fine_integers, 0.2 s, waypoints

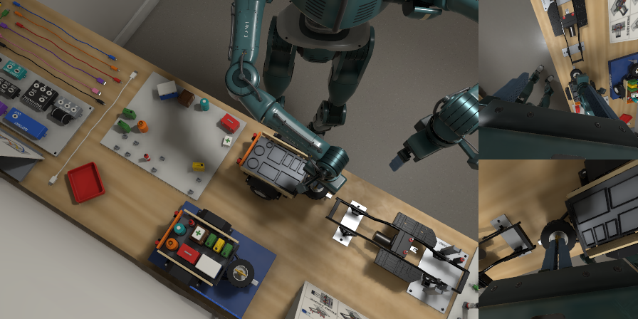R 521 21 958, 0 0 -100, -57 -82 0, 5. L 516 187 1269, 0 0 -100, 57 -82 0, 110. Base. Camera 880 -163 2172, -32 -4 -95, -13 99 0
52086,2059,95795,-29971,9413,-3,451,51614,18696,126879,-29983,-9302,-81,11000,0,0,0

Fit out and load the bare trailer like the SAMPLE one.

52103,2107,95829,-29417,11021,6,4251,51551,18616,126853,-29983,-9300,-85,11000,18,-99,6
